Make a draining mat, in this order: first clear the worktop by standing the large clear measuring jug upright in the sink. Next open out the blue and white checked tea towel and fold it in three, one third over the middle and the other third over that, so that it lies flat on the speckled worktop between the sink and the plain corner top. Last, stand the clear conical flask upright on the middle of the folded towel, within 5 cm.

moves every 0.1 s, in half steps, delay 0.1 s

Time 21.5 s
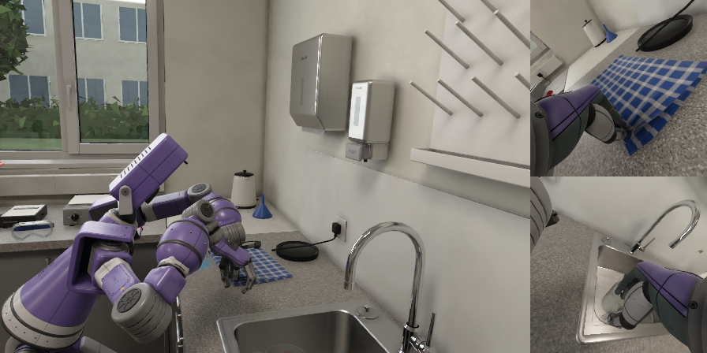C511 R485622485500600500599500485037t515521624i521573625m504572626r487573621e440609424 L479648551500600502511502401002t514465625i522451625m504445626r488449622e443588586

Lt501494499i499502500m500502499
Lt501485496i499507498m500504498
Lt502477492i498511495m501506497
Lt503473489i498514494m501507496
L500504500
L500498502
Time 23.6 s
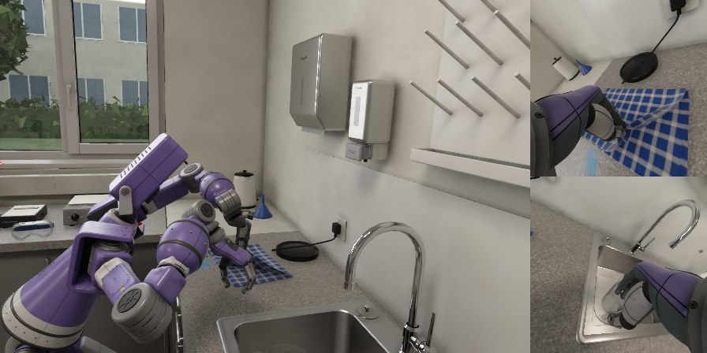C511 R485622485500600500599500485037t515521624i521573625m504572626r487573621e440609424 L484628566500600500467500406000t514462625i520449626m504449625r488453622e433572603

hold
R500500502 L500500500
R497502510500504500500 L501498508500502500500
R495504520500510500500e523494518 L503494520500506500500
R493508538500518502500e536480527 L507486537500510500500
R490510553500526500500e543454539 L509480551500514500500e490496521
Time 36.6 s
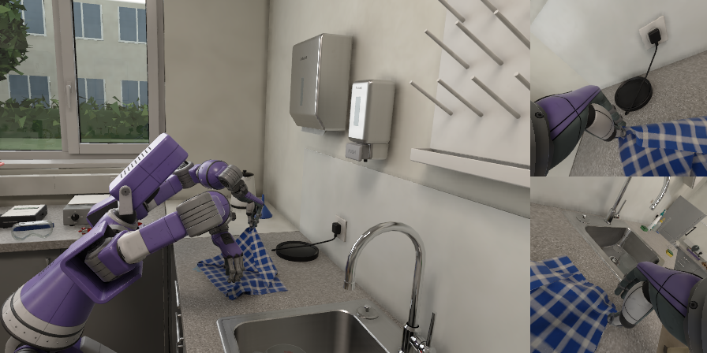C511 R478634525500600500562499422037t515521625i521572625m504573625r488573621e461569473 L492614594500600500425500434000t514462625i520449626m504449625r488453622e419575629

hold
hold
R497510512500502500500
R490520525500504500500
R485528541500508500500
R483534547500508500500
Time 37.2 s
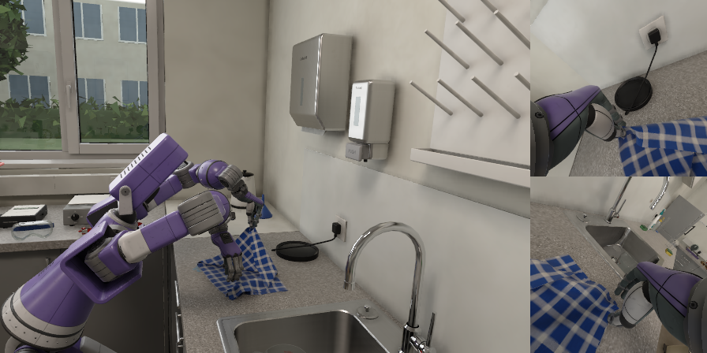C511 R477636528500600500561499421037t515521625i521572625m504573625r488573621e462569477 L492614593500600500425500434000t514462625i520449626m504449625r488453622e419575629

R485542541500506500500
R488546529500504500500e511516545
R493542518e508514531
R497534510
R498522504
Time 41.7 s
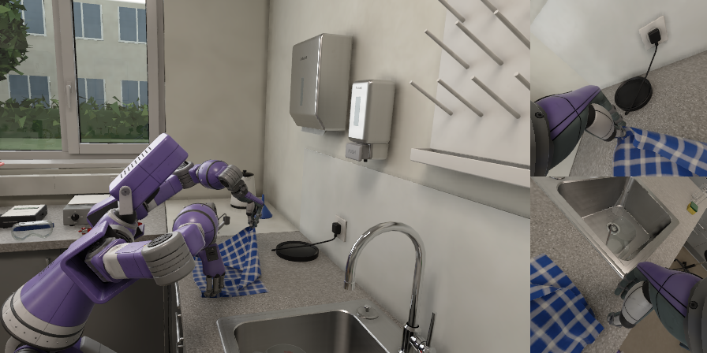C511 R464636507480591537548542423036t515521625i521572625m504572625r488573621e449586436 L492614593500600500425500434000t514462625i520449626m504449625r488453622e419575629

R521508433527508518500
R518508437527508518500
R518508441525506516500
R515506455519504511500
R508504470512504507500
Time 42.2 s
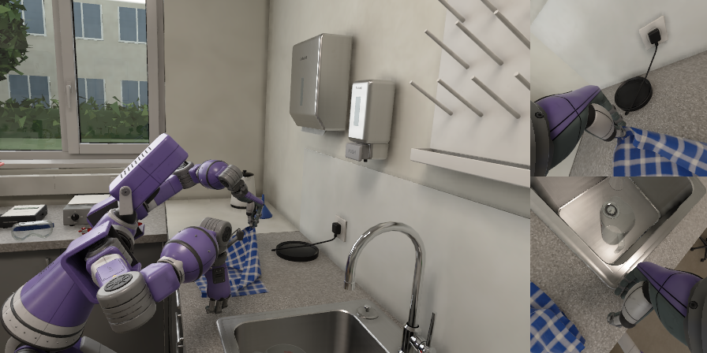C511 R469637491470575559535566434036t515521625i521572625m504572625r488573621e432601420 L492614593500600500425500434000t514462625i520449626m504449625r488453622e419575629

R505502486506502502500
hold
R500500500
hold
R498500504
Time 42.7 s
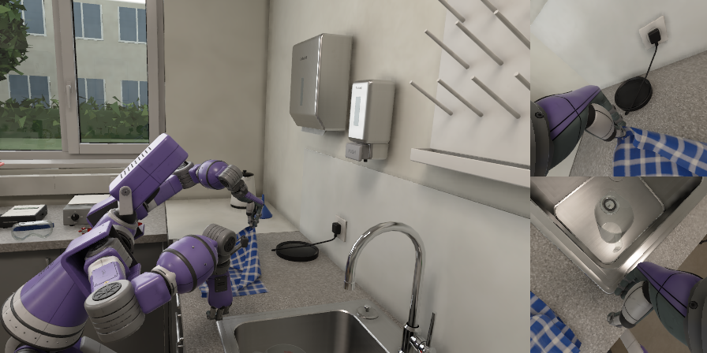C511 R470637488469570564532571437036t515521625i521572625m504572625r488573621e429604418 L492614593500600500425500434000t514462625i520449626m504449625r488453622e419575629

R492506524502504502500
R483510545504508502500
R476516560506512502500
R473516568508514503500
R471518572510514505500
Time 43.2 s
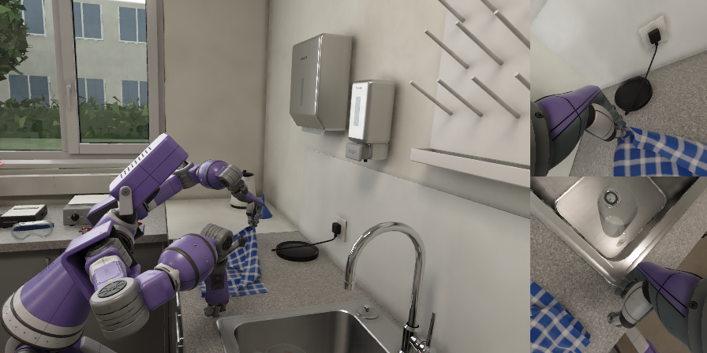C511 R467639495471569567528573437036t515521625i521572625m504572625r488573621e431603419 L492614594500600500425500434000t514462625i520449626m504449625r488453622e419575629

R473516568508512505500
R478514559506508502500
R485510547
R487510537
R490510535
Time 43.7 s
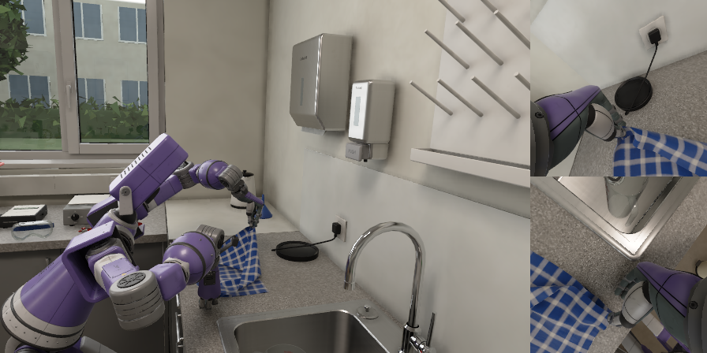C511 R461643512475564573521577439036t515521625i521572625m504572625r488573621e439600424 L492614594500600500425500434000t514462625i520449626m504449625r488453622e419575629

R490508531
R492504526
R494502522
R495500518m500501501
R495500518
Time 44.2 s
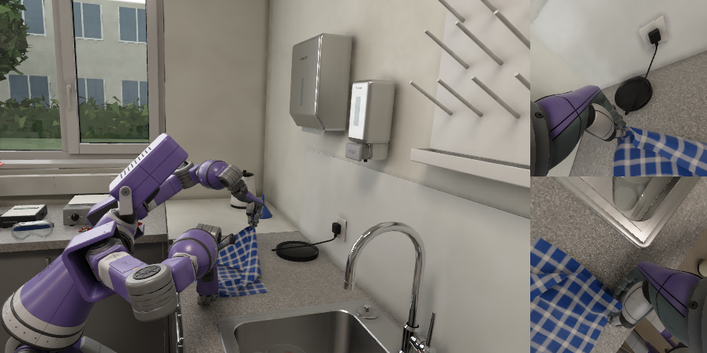C511 R459644519475564572521577439035t515521625i521572625m504571625r488573621e445598429 L492614593500600500425500434000t514462625i520449626m504449625r488453622e419575629

R495498516
R497496512m500501501
R497494508m500501500
hold
hold
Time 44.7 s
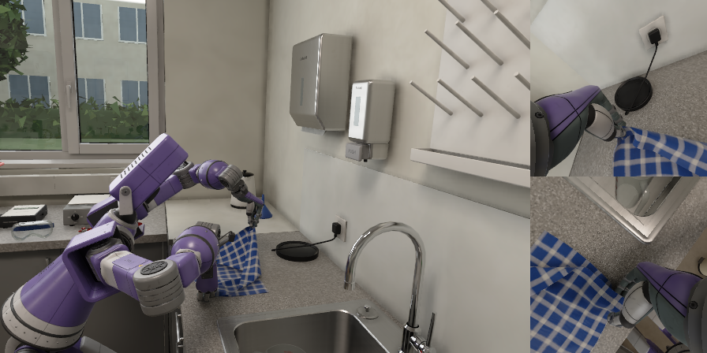C511 R458644523475564573521577439036t515521625i521572625m504573626r488573621e447597431 L492614593500600500425500434000t514462625i520449626m504449625r488453622e419575629

hold
Rt500506500i500495500m500495500r500495500
hold
Rt500505500i500495500m500495500r500495500
Rt500505500i500495500m500494500r500495500
Rt500505500i500495500m500495500r500495500
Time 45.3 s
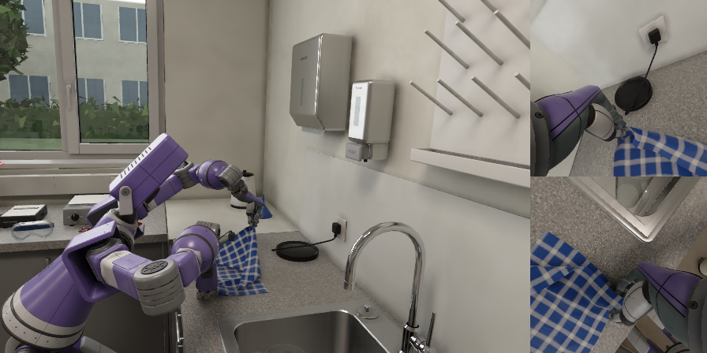C511 R458644523475564573521577439026t515527625i521567625m504568626r488568621e447597431 L492614593500600500425500434000t514462625i520449626m504449625r488453622e419575629

Rt500504500i500494500m500494500r500495500
Rt500505500i500494500m500494500r500495500
Rt500505500i500494500m500494500r500495500
Rt500505500i500494500m500494500r500495500
Rt500505500i500494500m500494500r500495500
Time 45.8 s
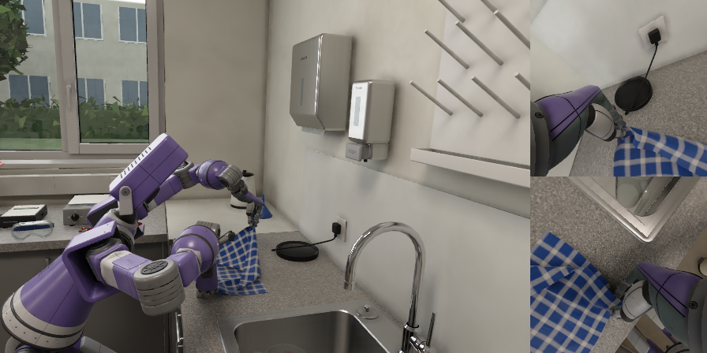C511 R458644523475564573521577439009t515534625i521559626m504559626r488560622e447597431 L492614593500600500425500434000t514462625i520449626m504449625r488453622e419575629

Rt500505500i500494500m500494500r500495500
Rt500505499i500493499m500494499r500495500
Rt500506500i500493498m500494499r500495500
Rt500507499r500495500
Rt500508497i499494498m500498499r500495500
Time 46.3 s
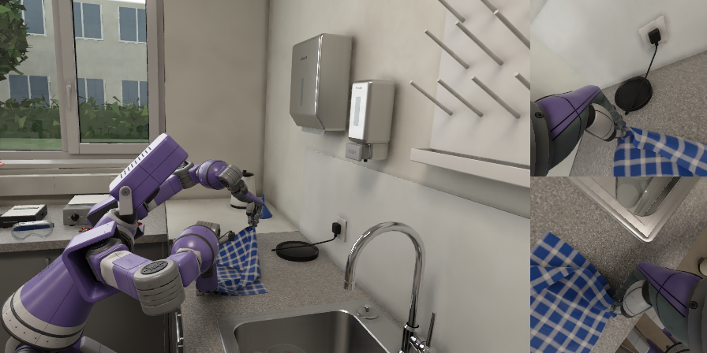C511 R458644523475564573521577439000t515539625i522552626m504550626r488552622e447597431 L492614593500600500425500434000t514462625i520449626m504449625r488453622e419575629

Rt502520492i498487495m501494497
Rt503531485i497481491m501491494
Rt504534483i498480490m501490494
hold
R500500502
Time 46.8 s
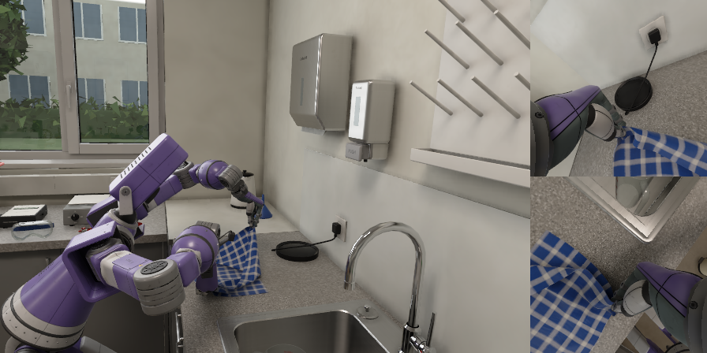C511 R458644523475564573521577439000t515541624i522550625m503549625r488547622e447597431 L492614593500600500425500434000t514462625i520449626m504449625r488453622e419575629

Rm502491496
hold
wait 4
R500500502
Re500494500
hold
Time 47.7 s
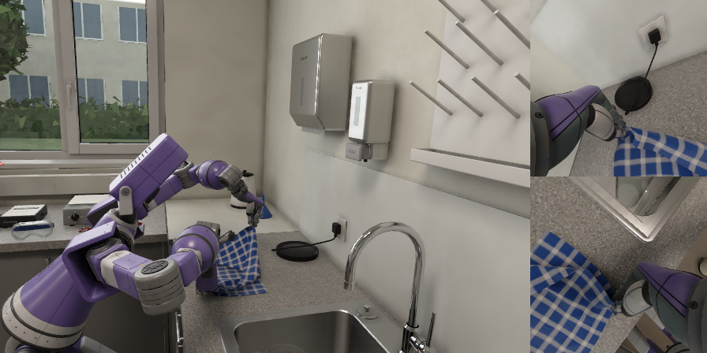C511 R458644523475564573521577439000t515542624i521550625m503548625r488547622e448597432 L492614593500600500425500434000t514462625i520449626m504449625r488453622e419575629

hold
hold
R500492502498500500500
R500484504494498498500
R500478506492498497500
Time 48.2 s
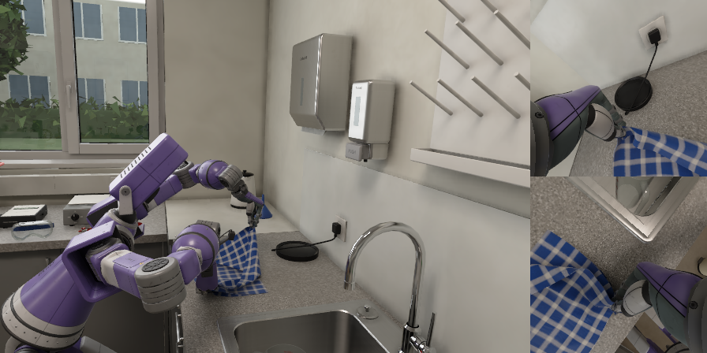C511 R458643524475565572521576439000t515542624i521550625m503548625r488547622e448596432 L492614593500600500425500434000t514462625i520449626m504449625r488453622e419575629

R500478506494496498500
R500478506494496498500m502492495
R500482504494496498500
R500490502
hold
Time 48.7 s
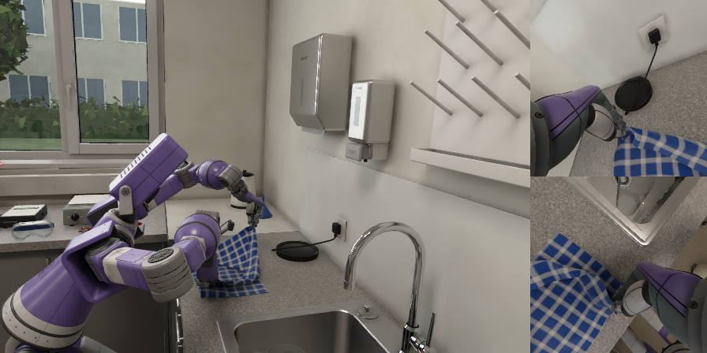C511 R458638525475569567525572435000t515542624i521550625m505548625r488547622e451592436 L492614594500600500425500434000t514462625i520449626m504449625r488453622e419575629

hold
hold
hold
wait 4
R504492506494498498500
R505482510486494495500
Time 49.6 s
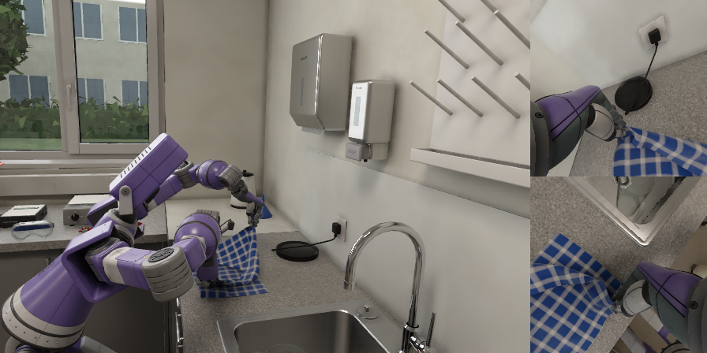C511 R458637525475570567525572435000t515542624i521550625m505548625r488547622e451592436 L492614593500600500425500434000t514462625i520449626m504449625r488453622e419575629

R509472519479490490500
R510466523473488488500e530446564
R514464523471486486500e525442570
R516464523473484486500t504531484
R520464523475482484500
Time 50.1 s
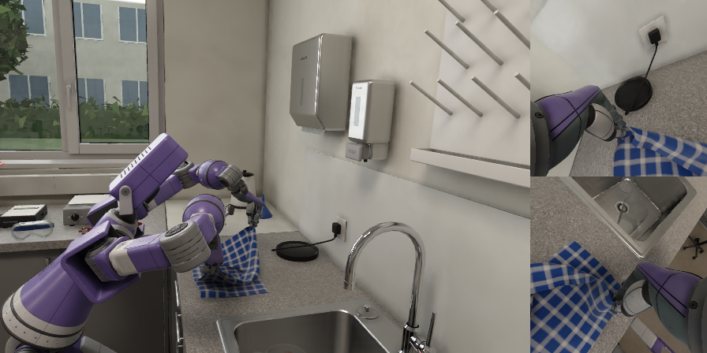C511 R461630529476584548538554425000t515541624i521550625m505548625r488547622e457581449 L492614594500600500425500434000t514462625i520449626m504449625r488453622e419575629

R523464522477480484500
R525464522479478485500
R525464522479478485500i498481491
R525466522477478484500
R525468520479478485500
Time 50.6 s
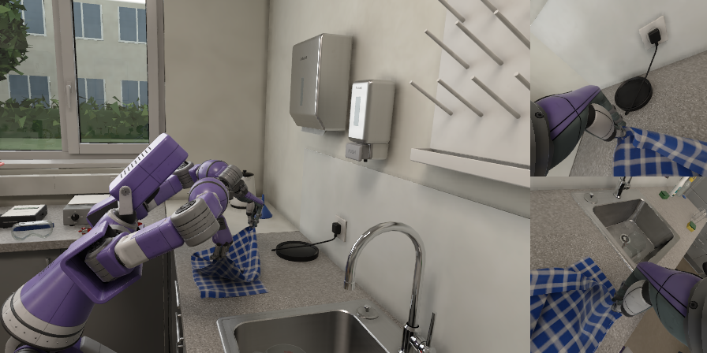C511 R467621534481595526558532425000t515541624i521549625m505548625r488547622e460571465 L492614593500600500425500434000t514462625i520449626m504449625r488453622e419575629

R521472517483482487500
R513480513489488489500
R508490507492494493500
hold
hold
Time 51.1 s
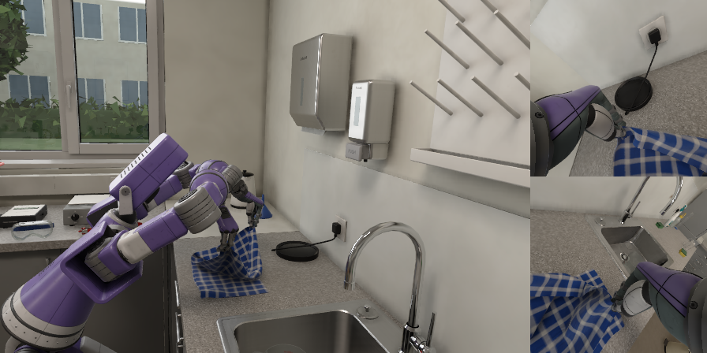C511 R471616537488599512569517430000t515541625i522549625m505548625r488547622e460567474 L492614594500600500425500434000t514462625i520449626m504449625r488453622e419575629

hold
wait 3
R500494500 L500494500
R500484500e504498498 L500484500e508504503
R500472500e508492501 L498470498e512504503
R500462500500500498500e508484501 L500462500e512498501
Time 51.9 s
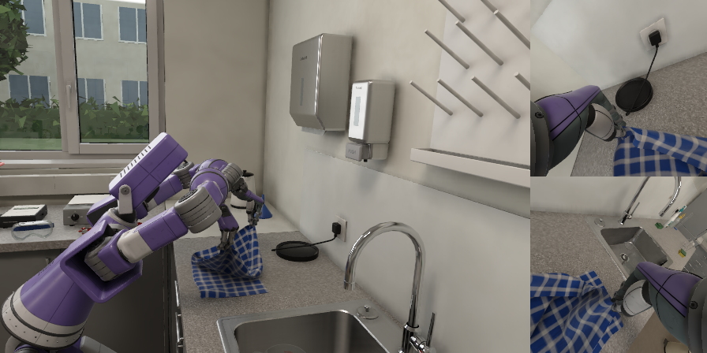C511 R471614537488598512569517430000t515541625i522549625m505548625r488547622e460566474 L492611593500600500425500434000t514462625i520449626m504449625r488453622e419575629

R498452500e504478500 L500452500e510490499
R498446500e500470500 L500446500500500498500e510486495
R500452500e496464500 L498450498e506480494
R500458500e494462500 L500458500e504476496
R500460500e494462498 L500460500e502476494
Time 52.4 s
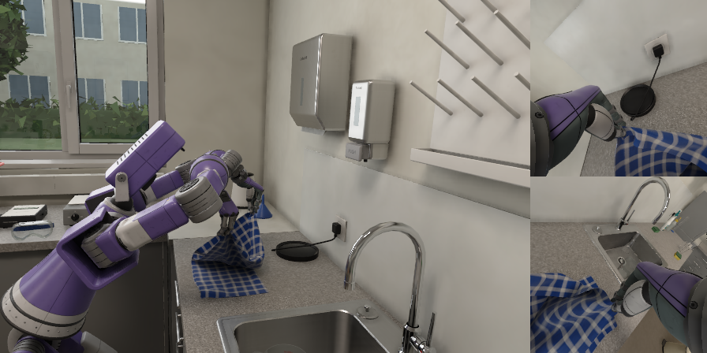C511 R471601537489599513569517430000t515541625i522549625m505548625r488547622e460560475 L492598593501600500425501434000t514462625i520449626m504449625r488453622e422572629

R500460500e494462498 L500460500e502476494
R500462500e494464498 L500460500e502474494
R498462500500500498500e494464498 L500460500e500474494
R498464500e494464498 L498464500e500474494
R500462500e494462498 L498462500e498472494
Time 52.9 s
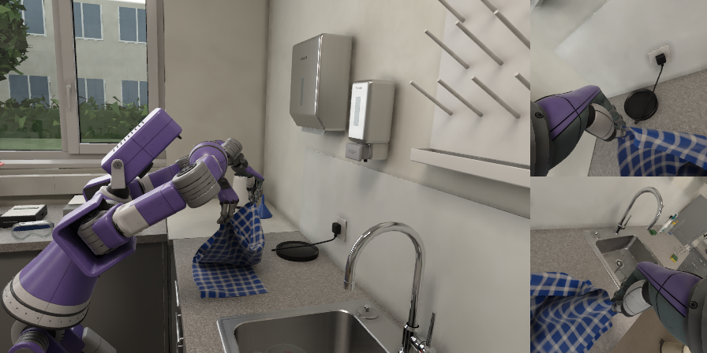C511 R471591536489599513569517430000t515541625i522549625m505548625r488547622e459550475 L492588593501600500425501434000t514462625i520449626m504449625r488453622e422566628

R500458500e494462498 L500458500e498470494
R500458500e492460497 L500456500502500498500e497466492
R498458500e492460497 L498460500e497468492
R498458500e492460499 L498458500e495468492
R500450500e488456497 L500450500e493462487
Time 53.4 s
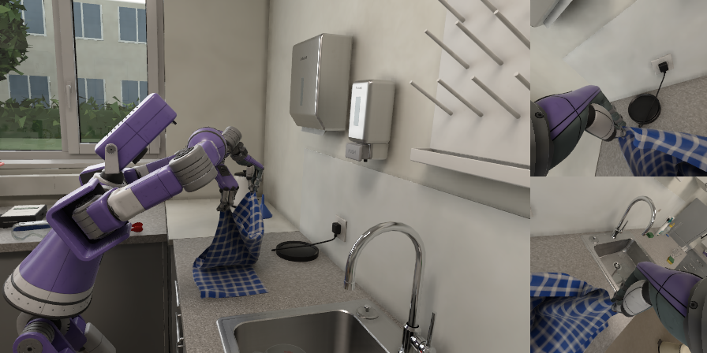C511 R470580536489599513569517430000t515541625i522549625m505548625r488547622e457540475 L492577593502600501425502434000t514462625i520449626m504449625r488453622e422558626

R500456500500500498500e488458497 L500456500e493464487
R498458500e488462499 L500458498e491466485
R500460500e486464499 L500460500e491468483
R502462500e484466499 L500462500e489472481
R502470500500500502500e482468501 L502472500e487476479
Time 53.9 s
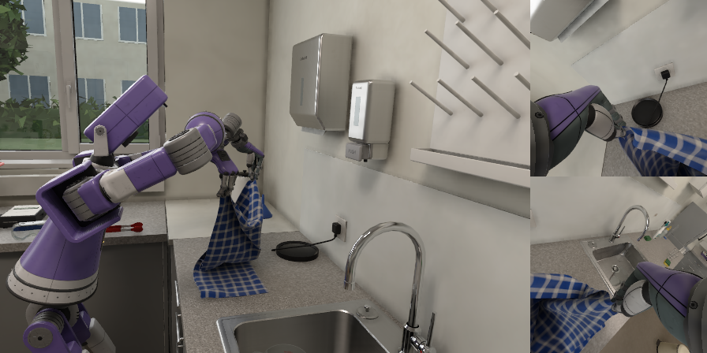C511 R470569536490599513569516430000t515541625i522549625m505548625r488547622e454529475 L492565593502600501425502434000t514462625i520449626m504449625r488453622e420548622

R502480500e482474501 L504484500498500502500e488484477
R504494500500500502500e490488501 L504500502e495502482
R504504502 L504510500500500502500e503514488
R504506502 Le506514496
hold
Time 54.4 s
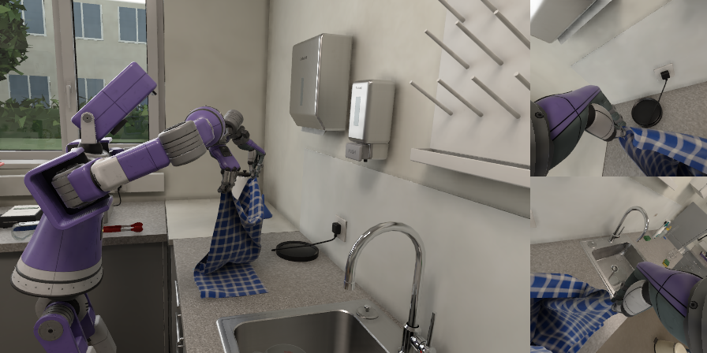C511 R471566537488598512569517430000t515541625i522549625m505548625r488547622e450524475 L492564593500600500425500434000t514462625i520449626m504449625r488453622e418547618

hold
R496494498500500500500 L498492500
hold
hold
hold
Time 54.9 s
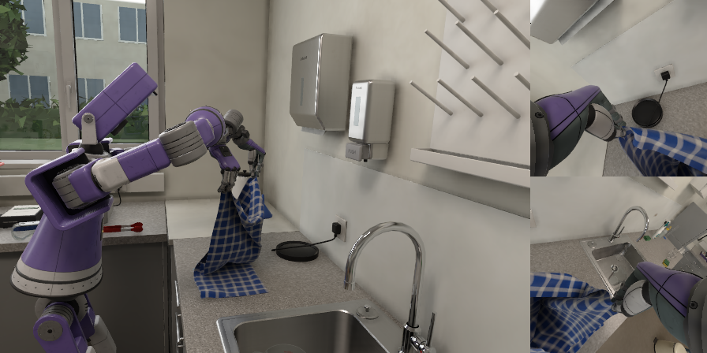C511 R471566537488598512569518430000t515541625i522549625m505548625r488547622e451525475 L492564593500600500425500434000t514462625i520449626m504449625r488453622e418547618

hold
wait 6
R500498500
hold
hold
R508494503498494498500 L496496506
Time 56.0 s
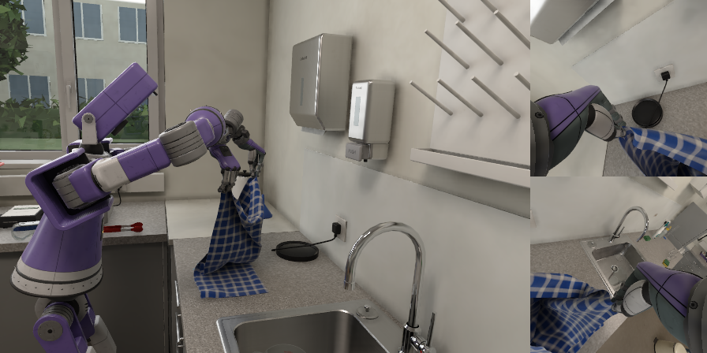C511 R471566537488598512569517430000t515541625i522549625m505548625r488547622e451525475 L492564593500600500425500434000t514462625i520449626m504449625r488453622e418547618

R518488503498488496500e492482501 L493494516
R532480506497480492500e486470501 L490490527502500498500
R544474507495474488500e482464501 L485486537504502496500
R551470510493470485500e480462505 L483484541504502494500
R555468510493466485500e478462500 L483484547504502494500
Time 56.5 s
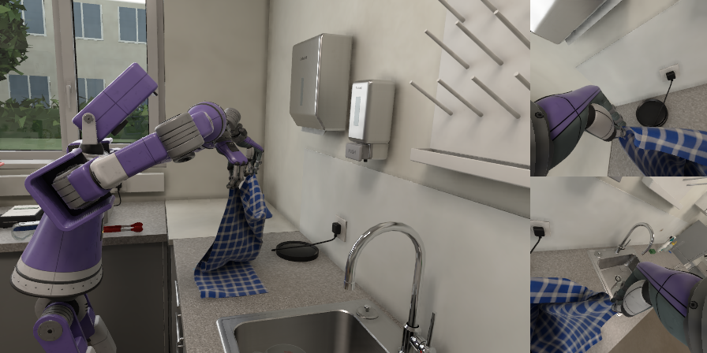C511 R479562538492599508580511441000t514541624i522548625m505549625r488547622e448520475 L490561600502600502424503435000t514462625i520449626m504449625r488453622e416547621

R555468510493466485500e484474501 L483484547504502494500
R558470508493466485500e494490500 L483486545504502494500
R557466510495466484500e496494498 L483480543504502494500
R556472508495466486500 L483488545504502496500
R556464508495466484500 L483478547504504494500
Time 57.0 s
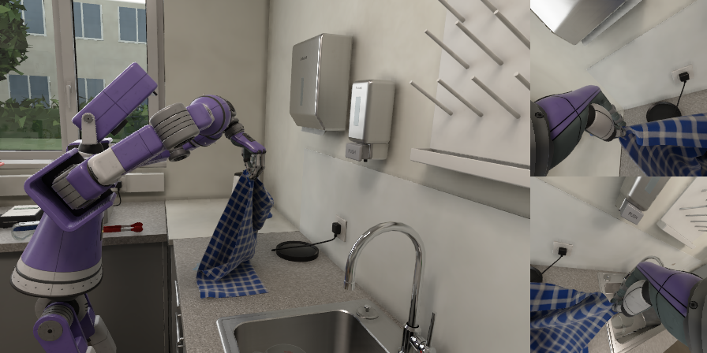C511 R494554540503600501595497468000t514541624i522548625m505549625r488547622e445514476 L486558611507600506423509436000t514462625i520449626m504449625r488453622e409547630

R556464508493466483500e506512494 L485478545504504494500
R556454504495468482500e505508492 L495466542507508490500
R556440496498472478500 L509448539509512485500
R553426488500474474500 L522432534511516481500
R551416485500476472500 L530416530514520477500
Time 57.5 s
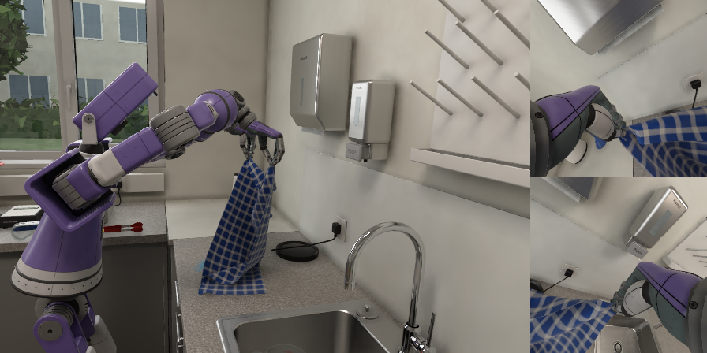C511 R509541541520598499598480495000t513541624i521547625m505549625r488547622e446515474 L485548623517598511420520443000t514462625i520449626m504449625r488453622e402546636

R551412484500476470500 L536412529516522475500
R551416485502478470500e491490483 L540414529516522475500
R549422489504482468500 L540422525516518473500
R546428495504486466500 L539430521514514469500e496486500
R544440501504490464500 L539440517514510467500
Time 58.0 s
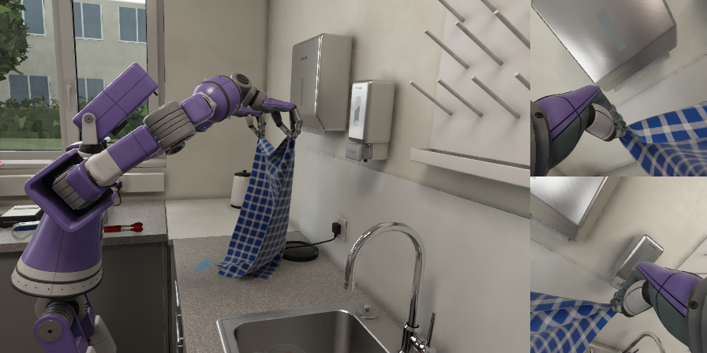C511 R524519538545589507588455513000t513541624i521547625m505549625r488547622e444513470 L496526630541589519419545462000t513462625i520449626m504449625r488453622e401540635

R542446507506494464500 L539446515514506467500
R542450507506496466500 L539450513514506469500
R536448506506494470500 L535448510512504471500
R528448506506496476500 L526448508510504477500
R520448505505496482500 L520448507507504482500
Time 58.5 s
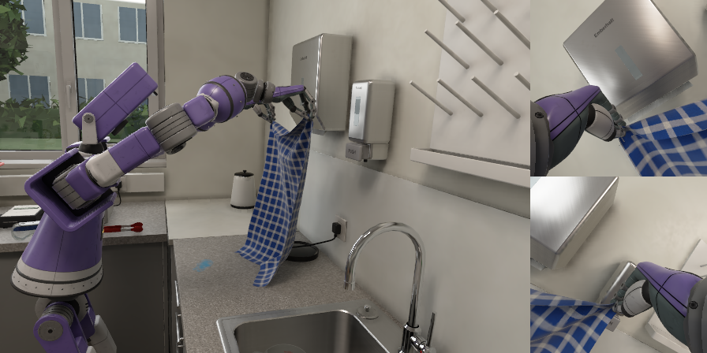C511 R535504539567573514571432515000t513541624i521547624m505549625r488547622e445515471 L507511634564573525432569473000t513462625i520449626m504449625r488453622e402540634

R516448503503496486500 L516446507505504486500
R516448501503498488500 L516448507503502488500
R516450503503498488500e494484526 L516450505503502490500
R514454503503498490500 L512454505503502490500
R510462503501498492500 L508464505505502492500
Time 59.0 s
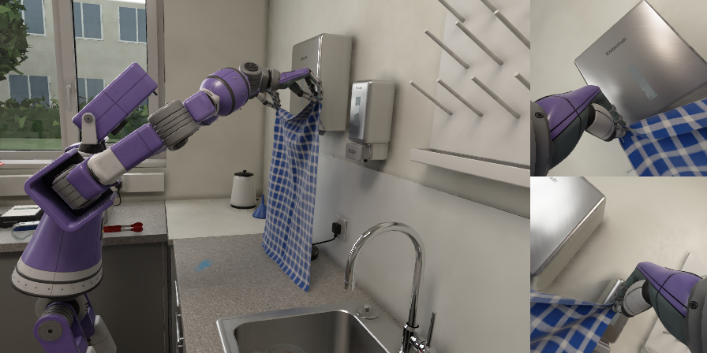C511 R540491540574564517563424515000t513541624i521547624m505549625r488547622e444513476 L511498635572565526439576478000t513462625i520449626m504449625r488453622e405535629

R506476500500498494500 L506476502502500494500
R504488500 L504488502
R502496498502500498500 L502496500500500498500
hold
hold
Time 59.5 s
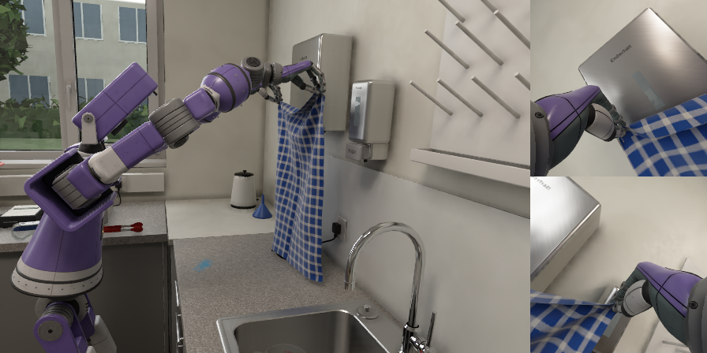C511 R541486540576562519560421515000t513541624i521547624m505549625r488547622e444512479 L513493636574562526442579479000t513462625i520449626m504449625r488453622e407532627

hold
hold
hold
hold
hold
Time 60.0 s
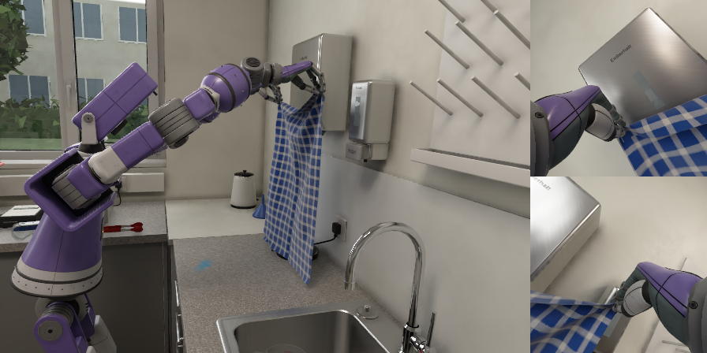C511 R541486540576562519560421514000t513541624i521547624m505549625r488547622e444512479 L513493636574562526442579479000t513462625i520449626m504449625r488453622e407532627

hold
hold
hold
hold
hold
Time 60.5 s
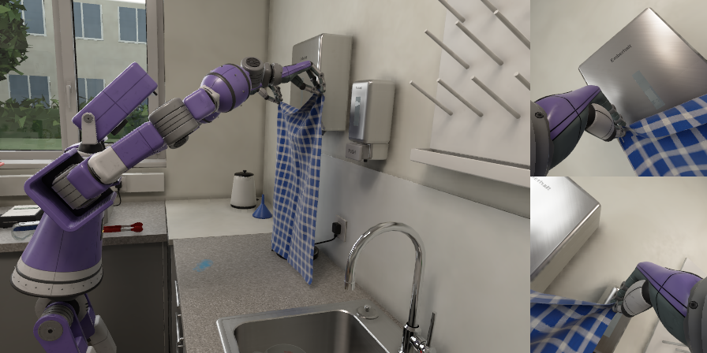C511 R541486540576562519560421514000t513541624i521547624m505549625r488547622e444512479 L513493636574562526442579479000t513462625i520449626m504449625r488453622e407532627

hold
hold
hold
hold
hold
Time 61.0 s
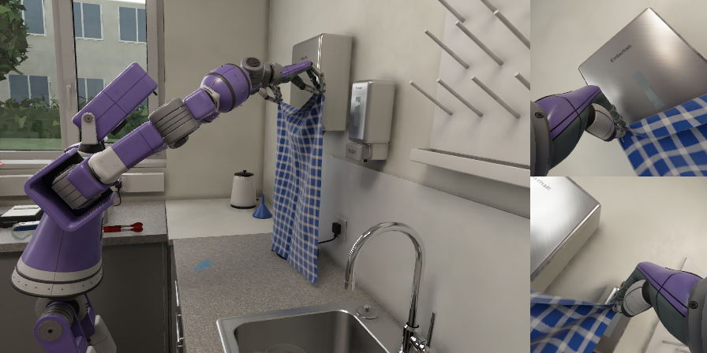C511 R541486540576562519560421514000t513541624i521547624m505549625r488547622e444512479 L513493636574562526442579479000t513462625i520449626m504449625r488453622e407532627

hold
hold
hold
hold
hold
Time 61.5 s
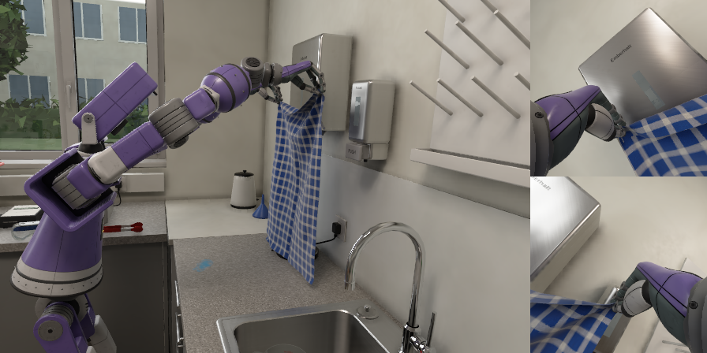C511 R541486540576562519560421514000t513541624i521547624m505549625r488547622e444512479 L513493636574562526442579479000t513462625i520449626m504449625r488453622e407532627

hold
hold
hold
hold
hold
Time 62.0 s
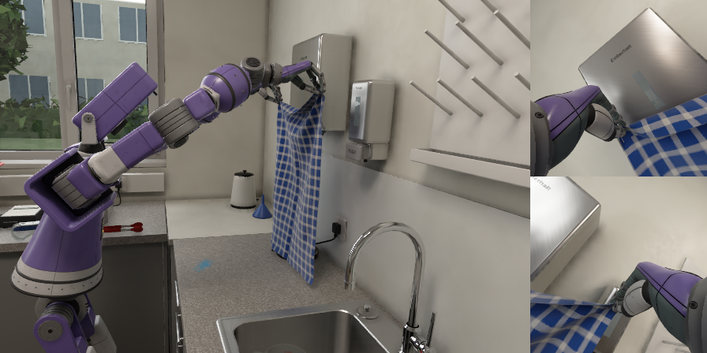C511 R541486540576562519560421514000t513541624i521547624m505549625r488547622e444512479 L513493636574562526442579479000t513462625i520449626m504449625r488453622e407532627

hold
hold
hold
hold
hold
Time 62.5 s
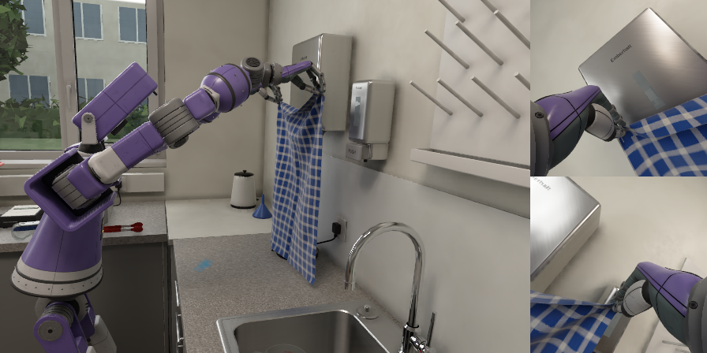C511 R541486540576562519560421514000t513541624i521547624m505549625r488547622e444512479 L513493636574562526442579479000t513462625i520449626m504449625r488453622e407532627

hold
hold
hold
hold
hold
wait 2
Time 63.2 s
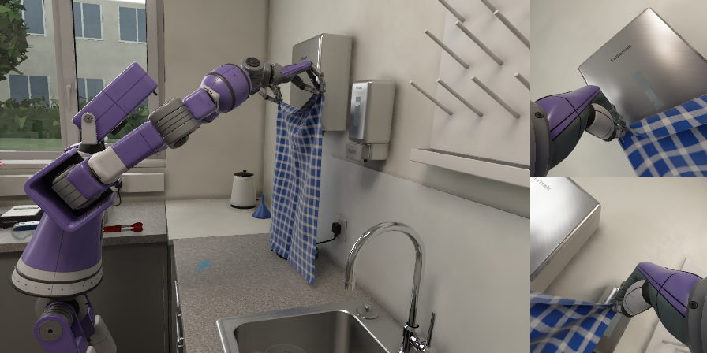C511 R541486540576562519560421514000t513541624i521547624m505549625r488547622e444512479 L513493636574562526442579479000t513462625i520449626m504449625r488453622e407532627

hold
hold
hold
hold
hold
R496504500 L496504498
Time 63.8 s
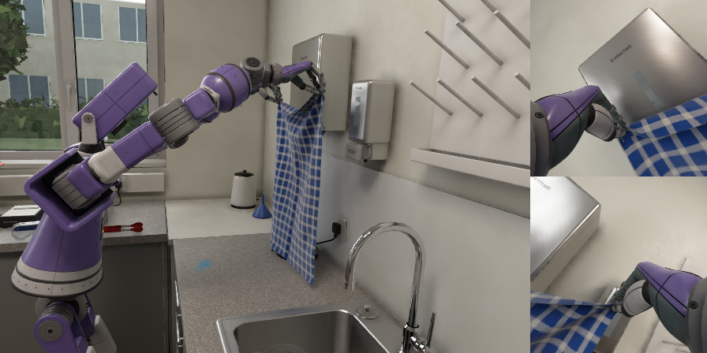C511 R541486540576562519560421514000t513541624i521547624m505549625r488547622e444512479 L513493636574562526442579479000t513462625i520449626m504449625r488453622e407532627

R490508497498500502500 L490508497500500502500
R480514493498500504500 L480514495498500506500
R472518492498500506500 L470518492497500508500
R465520490499500508500 L463520489497500508500e474508528
R459520487499500510500 L459518489497500508500
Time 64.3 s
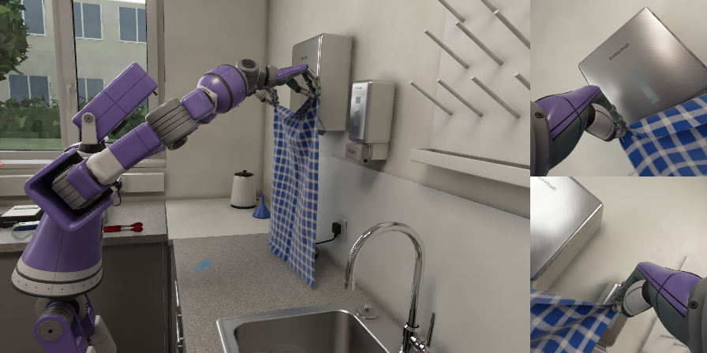C511 R536490539575564518562423515000t513541624i521547624m505549625r488547622e443512475 L508497635572565526439576478000t513462625i520449626m504449625r488453622e405534630

R453518485497500510500 L455518487497502508500
R453514485497500508500 L453514487497502508500
R455516485497500508500e487492461 L453516487497500508500
R453518485497500508500e484492465 L453516487497500510500
R453516485497500510500e486494467 L453516487497500510500
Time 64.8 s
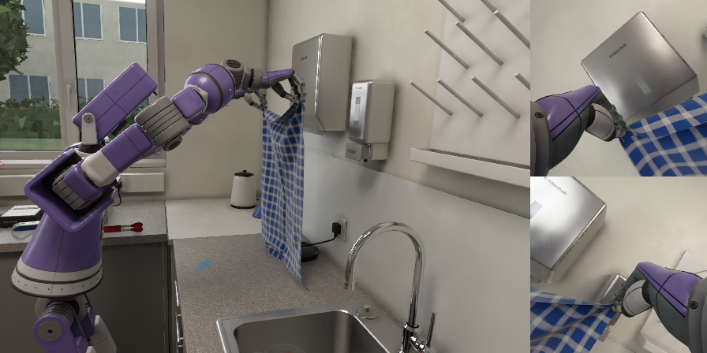C511 R524494535570570516568428516000t513541624i521547624m505549625r488547622e441511464 L496501631568569524435572477000t513462625i520449626m504449625r488453622e398536637

R455520485497500510500e486498469 L453520487495500510500e485500511
R455518485497500510500 L455518487495500508500e479508519
R453518485497500510500 L455518487497500508500
R451522485497500512500e486500473 L451522489497500512500
R445516482497500514500e478492470 L443516484495500514500
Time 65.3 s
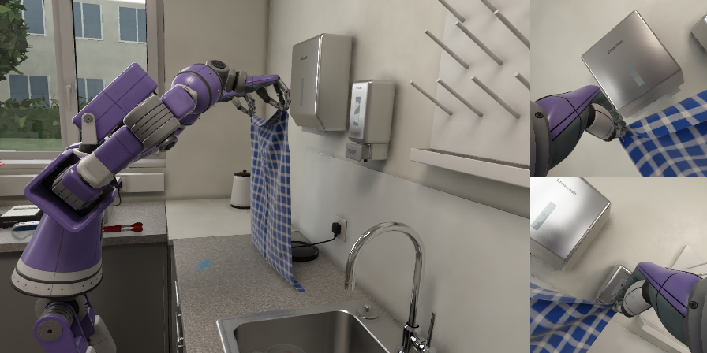C511 R512500531564576515573435518000t513541624i521547625m505549625r488547622e438511456 L484507628562575522429566474000t513462625i520449626m504449625r488453622e391538642

R443532480495500520500 L441532484493500518500
R441536482494498522500 L441536482492500522500
R441546482494500524500 L441546484492500526500
R441542480494500526500 L439542484490500525500
R437542480494500526500 L437542482490500525500
